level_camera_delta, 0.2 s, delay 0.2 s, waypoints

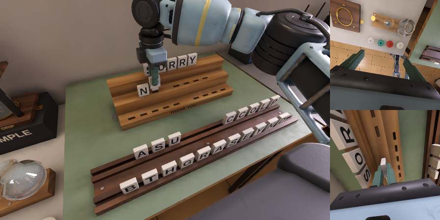R -38 302 435, -1 100 0, 40 0 -92, 11. L -463 173 20, 0 100 0, 91 0 41, 110. Base. Head -24 46. Camera 1290, 0 72 69, 100 0 0

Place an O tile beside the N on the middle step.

R500505500500499499489 L500500500 B500500500
